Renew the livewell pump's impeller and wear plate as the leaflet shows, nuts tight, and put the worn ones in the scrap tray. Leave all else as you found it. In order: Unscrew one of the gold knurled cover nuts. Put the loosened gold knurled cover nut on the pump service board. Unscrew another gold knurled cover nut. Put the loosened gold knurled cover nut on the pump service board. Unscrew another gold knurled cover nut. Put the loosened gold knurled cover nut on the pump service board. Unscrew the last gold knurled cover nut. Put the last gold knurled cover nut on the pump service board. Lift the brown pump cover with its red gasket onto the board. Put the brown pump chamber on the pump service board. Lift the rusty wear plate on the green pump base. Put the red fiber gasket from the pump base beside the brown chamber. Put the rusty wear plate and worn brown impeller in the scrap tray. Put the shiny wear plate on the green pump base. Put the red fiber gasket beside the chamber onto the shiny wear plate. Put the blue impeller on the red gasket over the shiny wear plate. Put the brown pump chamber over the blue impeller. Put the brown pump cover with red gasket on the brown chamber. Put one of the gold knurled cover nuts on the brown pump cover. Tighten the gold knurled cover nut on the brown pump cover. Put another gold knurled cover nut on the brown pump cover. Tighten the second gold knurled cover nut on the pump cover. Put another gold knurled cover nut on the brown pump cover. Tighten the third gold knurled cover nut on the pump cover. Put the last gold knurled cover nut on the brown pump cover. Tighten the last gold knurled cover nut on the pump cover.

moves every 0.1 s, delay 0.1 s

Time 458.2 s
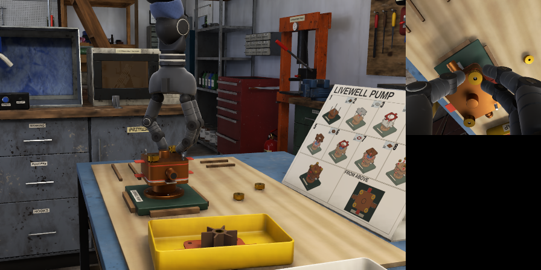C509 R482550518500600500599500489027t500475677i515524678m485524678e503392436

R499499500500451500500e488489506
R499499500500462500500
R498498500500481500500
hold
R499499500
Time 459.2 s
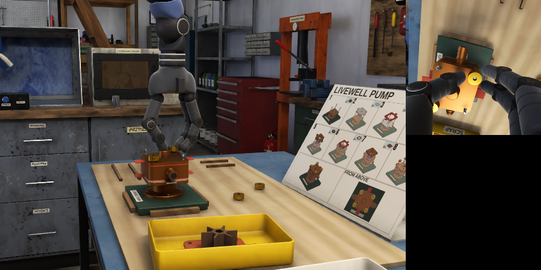C509 R482550518500600500587500550022t500478677i515522678m485521678e499388438

Rt500505500i500496500m500495500
Rt500504500i500496500m500495500
R499499500500503500500t500501500i500496501m500499500
R499499501500521500500t500502499i500501500m500498499
R499499501500540500500t500505498i500499499m500496498
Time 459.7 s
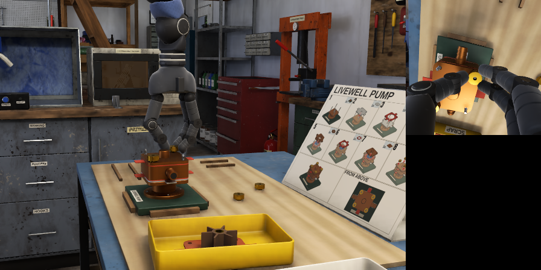C509 R482550518499600500593501538015t500480677i515518678m485519679e500389437

R499499501500548500500t500508497i500497498m500494498e513513496
R499499502500549499500t500509497m500493498
R499499502500549499500m500494498
R499499501500549500500i500497499e514515494
R500499501500549500500
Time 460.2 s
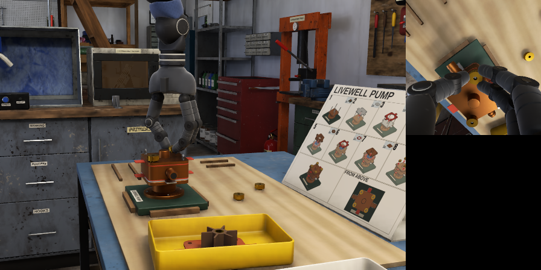C509 R482550519500600500586500449012t500482677i515517677m485517678e507396434

R500499500500550500500e512514495
R500499500500550500500m500494498
R499499500500549499500
R499499500500550499500e511514496
R499499499500549500500
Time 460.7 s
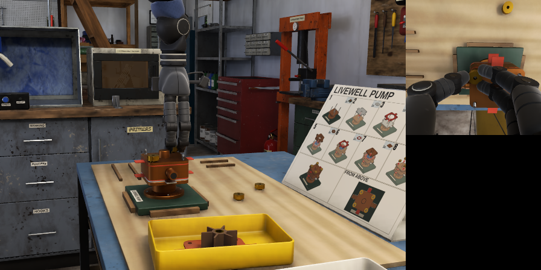C509 R483550519500600500509500400012t500482677i515517677m485517678e513403431

R499499499500549500500e511514496
R499499499500549500500
R498499499500548500500e509514497
R498499499500547500500
R498499499500547500500e508513497
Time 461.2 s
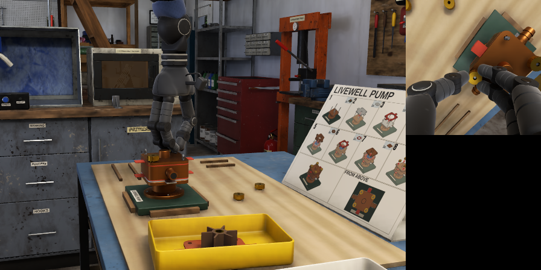C509 R483550519500600500427500432012t500482677i515516677m485517678e519410429

R498499499500548500500
R497499499500547500500
R497499499500547500500e508513497
R497499499500547500500
R497499499500547500500e507512497
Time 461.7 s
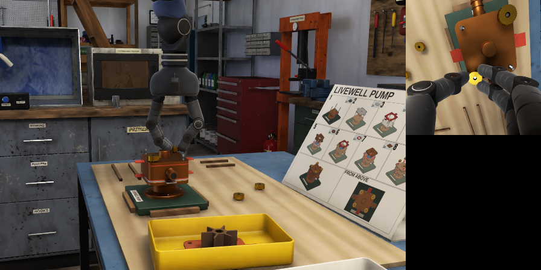C509 R483550518500600500401500515012t500482677i515516677m485517678e523417427

R497499500500548500500
R497499500500547500500e506513499
R496499500500547500500
R496499500500547500500e506513499
R497499501500547500500e506512499
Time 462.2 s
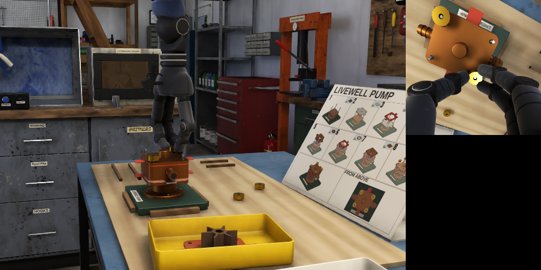C509 R483550518500600500450500587012t500482677i515516677m485517678e526423426

R497499501500547500500
R497499501500547500500e506512498
R497499501500547500500
R497499501501547500500e505512498
R498499501501539500500
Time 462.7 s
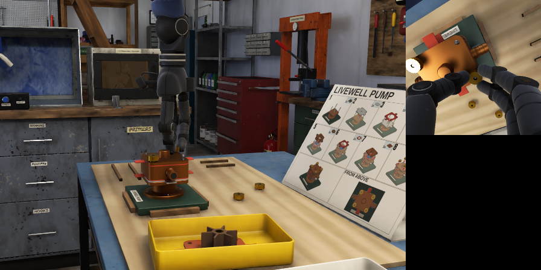C509 R482550518500600500537500593010t500483676i515515677m485516678e528429426

R498499501500520500500t500507497i500498499
Rm500494498
Rt500505498i500498500m500496499
Rt500506498m500495499
Rt500504499i500499500m500497499
Rt500501500m500499500
R499499501500491500500t500500499i500501499m500501499
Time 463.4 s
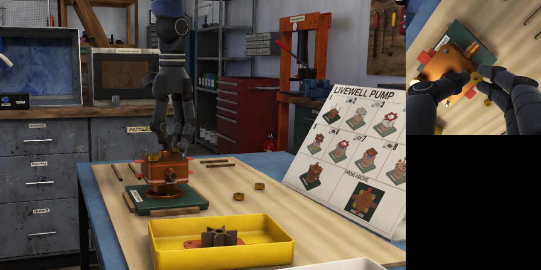C509 R482550518500600500552500585011t500483676i515516677m485517678e529430426

R499499501500472500500t500499499i500502499m500502499e498494499
R499500500500458500500t500498499i500504499m500503499
R499499500500453500500t500494499i500507500m500506500e496491500
R500498500500453500500t500494500i500506501m500506500
R500499500500453500500i500503502m500504501e496491500
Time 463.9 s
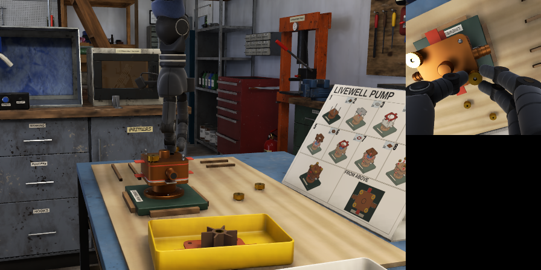C509 R482550518500600500491500600021t500478676i515521676m485521677e527425426

R499499500500453500500t500498501i500501502
R499498501500452499500i500501501
R500499501500453499500e495490502
R500499501500453500500
R500499501499453500500e494490503
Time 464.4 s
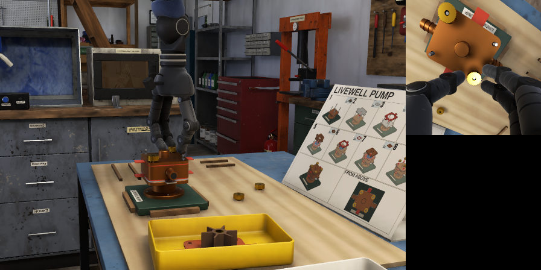C509 R483550518500600500417500556027t500474677i515524678m485524678e524420427

R499499501500452500500
R498499501500452500500e494489502
R499499501500453500500
R499499502500453499500
R499499501500453500500e493489503
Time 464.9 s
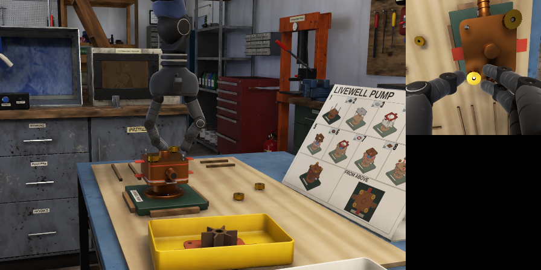C509 R483550518500600500405500470028t500474677i515525678m485524678e520413429

R499499501500453500500
R499499501500453499500
R498500499500452499500e492489503
R498499500500451500500
R498498501500451500500e491489504
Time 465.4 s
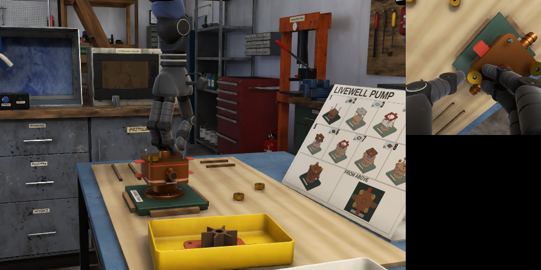C509 R483550518500600500465500406027t500474677i515524678m485524678e515406431

R498499501500451500500
R498499501500451500500e491488504
R498499500500450500500
R498499500500450500500
R498498500500450500500e490489505
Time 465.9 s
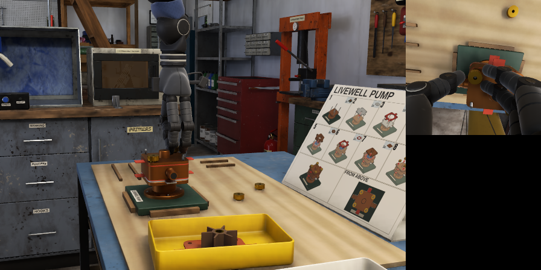C509 R482550519500600500555500416027t500474677i515524678m485524678e510399433

R498499500500451500500
R497498500500451500500e488488505
R498499499500451500500
R498498500500450500500
R498499500500451500500e488489506
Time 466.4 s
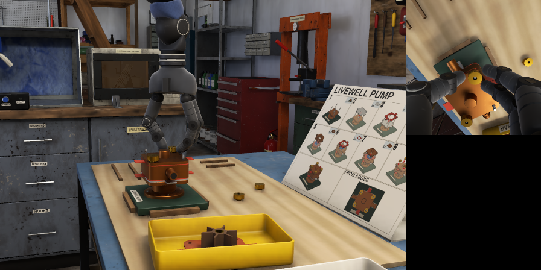C509 R482550518500600500600500495027t500474677i515524678m485524678e503392436

R499499499500453500500
R499498499500468499500
R498499500500487500500
hold
hold
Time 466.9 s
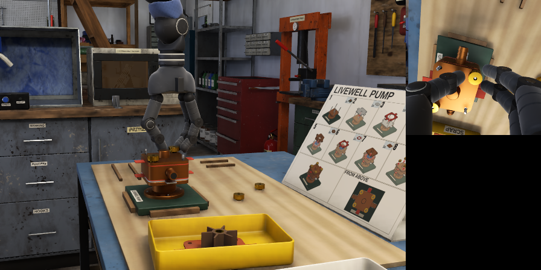C509 R482550518500600500587500550027t500474677i515524678m485524678e499389437

Rt500503500i500497500m500497500
Rt500505500i500495500m500495500
Rt500505500i500495500m500495500
Rt500505500i500495500m500495500
Rt500502500i500498500m500499500
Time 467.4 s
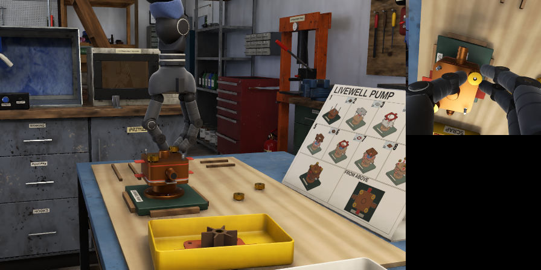C509 R482550518500600500587500549018t500479677i515520678m485520678e499389437

R499499501500503500500t500502499i500498499m500498499
R499499501500520500500t500503498m500497498
R499499501500539500500t500502499m500497499e511510497
R499499501500548500500t500504499i500498500m500496499
R499499501500550499500t500505499m500496499
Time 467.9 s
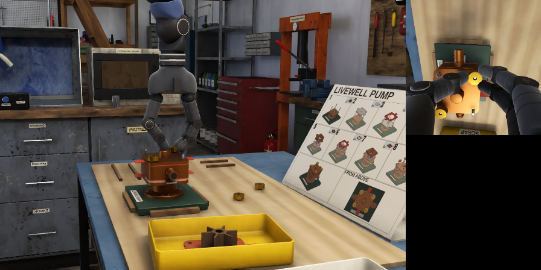C509 R482550518499600500599501512015t500480676i515517677m485519678e503392436

R499499501500550499500t500506498i500497499m500495499e514515495
R499499501500550500500t500506498i500497499
R499499501500549500500t500507497i500496498m500494498e513514495
R500499500500550500500
R499499501500550500500t500507497i500496499e511514496
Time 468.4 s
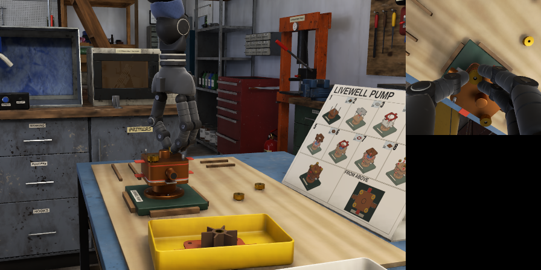C509 R482550519500600500569500427013t500481676i515516677m485518678e510400433

R499499500500550500500
R499499500500549500500
R500499500500549500500e511514496
R500501499500549499500m500496499
R499503500500549500500t500501501
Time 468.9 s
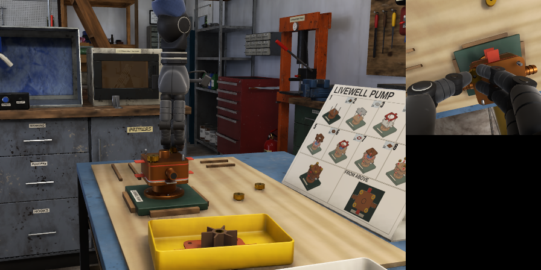C509 R483549519500600501482500402004t500487673i515513676m485514676e516406430

R499502500500548500500t500501501e509515498
R499502499499547500500
R498502499499547500500t500502500i500498500m500498500
R498502499500548500500t500499501i500501501m500500501e510515496
R498501499500548500500
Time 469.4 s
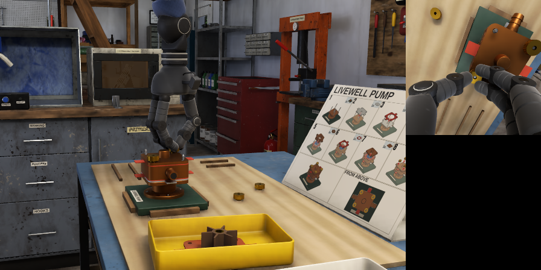C509 R483550518500600500411500454003t500487674i515512676m485513676e520413428

R498502499500547500500t500500501m500499500e509514497
R498502500500547500500t500502500i500499500
R497503500500548500500i500499500e508515498
R497501499500547500500
R496501500500547500500
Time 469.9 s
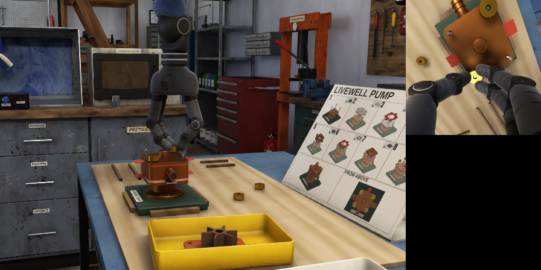C509 R483550518500600500409500541005t500485675i515513677m485513677e524419427

R497500501500547500500e507513498
R498500501500547500500
R497501501500547500500t500502500i500501500m500499500e507513498
R498501501501547500500t500502500
R498501501501548500500e506513497
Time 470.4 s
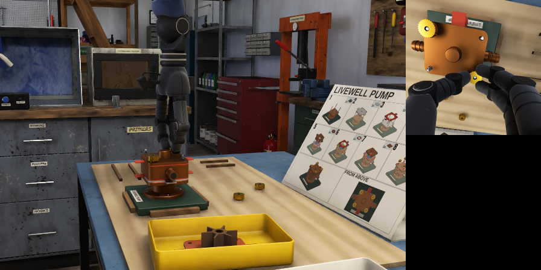C509 R483550517500600500475500597008t500484676i515514677m485515678e527426426

R498501501500548500500t500501500m500499500
R497500501500548500500e505512500
R497500502500538500500i500501500
R498500501500519500500i500502501
R500501501500505500500
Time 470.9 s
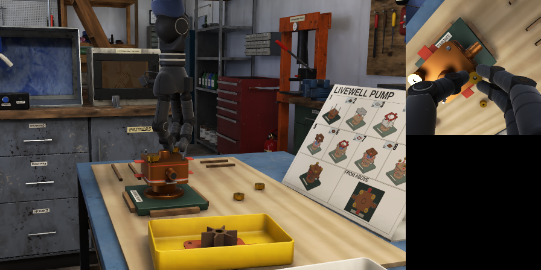C509 R482550518500600500551500586012t500481678i515513677m485518679e529430426

hold
R500500500t500504498
Rt500502499i500502501m500498499
Rt500501500i500500499m500499500
R500500500500491500500t500499500i500501500m500501500
R500500500500473500500t500497500i500503500m500503500e498495499
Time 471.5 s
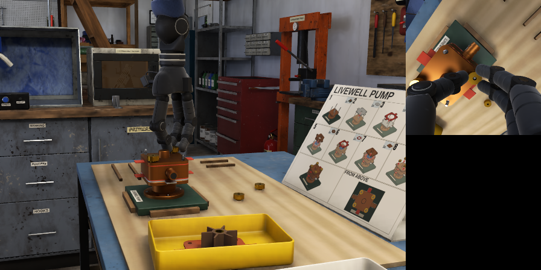C509 R482550518499600500548500588013t500480678i515513677m485519679e529430426

R500500499500459499500t500496500i500505501m500504500
R500500499500454499500t500494500i500509501m500506500e496491500
R500500500500453500500t500495500m500504500
R500500501500453500500t500496499i500506500m500502499e496491501
R500499501500462500500t500499499i500503500
